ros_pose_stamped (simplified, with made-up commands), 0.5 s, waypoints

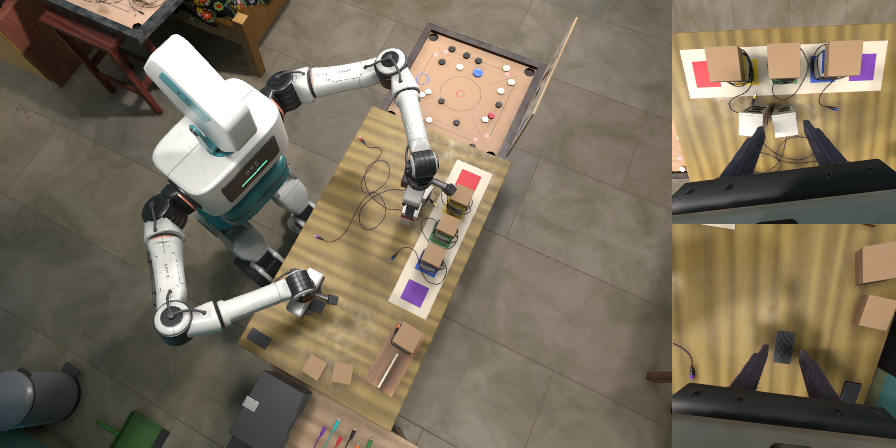R 452 -154 52, 1 0 -100, 20 -98 0, 57. L 514 257 140, 0 0 -100, 31 -95 0, 71. Base. Camera 719 -214 1416, -26 20 -95, 77 64 -7
right_pose: {position: {x: 0.4517, y: -0.1542, z: 0.0516}, orientation: {x: 0.995, y: 0.099, z: 0.003, w: 0.001}}
right_gripper: {position: 0.0565}
left_pose: {position: {x: 0.5139, y: 0.2569, z: 0.1403}, orientation: {x: 0.988, y: 0.157, z: 0.002, w: 0.001}}
left_gripper: {position: 0.0708}
base: {forward: 0.0000, left: 0.0000, turn_left: 0.000}

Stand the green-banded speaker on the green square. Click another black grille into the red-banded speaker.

right_pose: {position: {x: 0.4523, y: -0.1536, z: 0.0170}, orientation: {x: 0.995, y: 0.099, z: 0.003, w: 0.001}}
left_pose: {position: {x: 0.5115, y: 0.2549, z: 0.1259}, orientation: {x: 0.988, y: 0.157, z: 0.002, w: 0.000}}
left_gripper: {position: 0.0588}
base: {forward: 0.0000, left: 0.0001, turn_left: 0.000}
